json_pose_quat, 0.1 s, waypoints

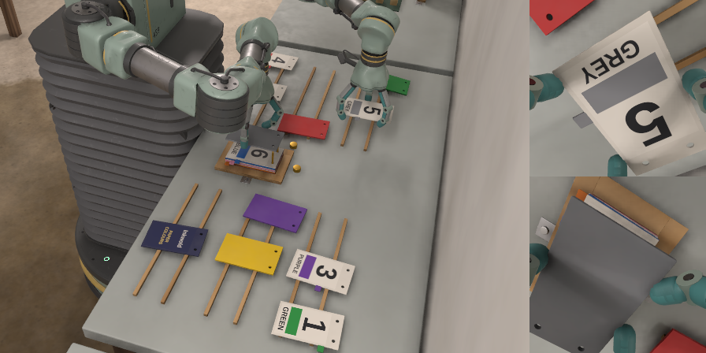R 371 -101 72, 2 -16 -99, -1 99 -16, 70, tips 0 -65 146, 24 21 133, -24 20 133. L 618 38 91, 0 0 -100, -1 100 0, 97, tips 0 63 146, 47 -27 147, -45 -27 147. Base. Camera 717 -1149 968, -21 69 -69, 95 30 2
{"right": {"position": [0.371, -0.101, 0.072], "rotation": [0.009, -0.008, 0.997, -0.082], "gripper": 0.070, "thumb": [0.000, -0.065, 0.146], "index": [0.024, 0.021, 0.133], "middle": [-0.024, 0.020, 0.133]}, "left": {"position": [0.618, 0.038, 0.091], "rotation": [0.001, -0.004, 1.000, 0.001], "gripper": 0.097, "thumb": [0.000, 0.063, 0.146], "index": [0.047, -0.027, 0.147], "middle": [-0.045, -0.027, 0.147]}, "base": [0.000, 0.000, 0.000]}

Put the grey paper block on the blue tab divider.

{"right": {"position": [0.372, -0.106, 0.072], "rotation": [0.015, -0.012, 0.997, -0.071], "gripper": 0.055, "thumb": [0.000, -0.052, 0.147], "index": [0.024, 0.017, 0.132], "middle": [-0.024, 0.016, 0.132]}, "left": {"position": [0.618, 0.038, 0.090], "gripper": 0.094, "thumb": [0.000, 0.061, 0.146], "index": [0.046, -0.026, 0.147], "middle": [-0.046, -0.026, 0.147]}, "base": [0.000, 0.001, 0.001]}
